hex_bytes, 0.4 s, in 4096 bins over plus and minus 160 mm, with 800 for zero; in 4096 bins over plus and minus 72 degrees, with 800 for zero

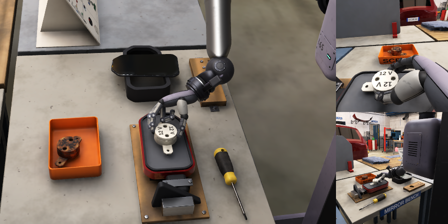R 45 891 928, -17 59 -79, -98 -3 20, 47, tips 13 8 105, 20 68 105, 5 68 106, -9 37 47. Base. Camera 969, 4 67 74, 100 -6 0

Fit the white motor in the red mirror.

7AF80583F80080080098D7ED7FF801800800800800800800800800800800800800
